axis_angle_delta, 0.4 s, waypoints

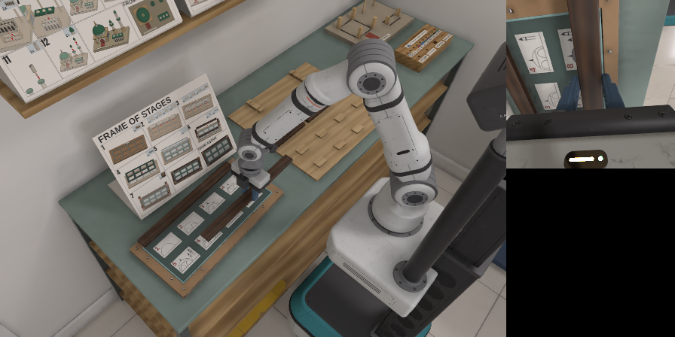R 420 259 89, 1 0 -100, -100 -6 -1, 32. Base. Camera -80 797 1129, 42 -46 -78, -72 -69 2

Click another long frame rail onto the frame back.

position: -4.1 10.6 -2.4; rotation: 0.58 0.00 0.81 1.1; gripper: 1.9
base: 0.0 0.0 0.0
